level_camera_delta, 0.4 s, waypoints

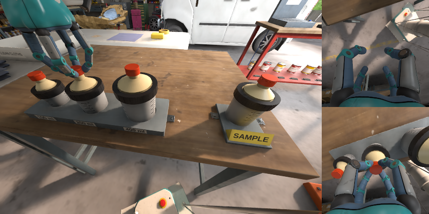R -194 114 231, -1 100 0, 32 0 -95, 21, tips 0 -16 122, 17 0 122, 0 19 122, -17 0 122. L -453 33 38, 0 100 0, 93 0 36, 58, tips 0 35 123, 35 0 123, 0 -36 123, -36 0 123. Base. Head -21 46. Camera 250, 0 72 69, 100 0 0

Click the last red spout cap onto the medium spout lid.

R500503501500500500485t500528480i463503470m500460465r538502468 L500500500500500500501t500500500i500500500m500500500r500500500 B500500500
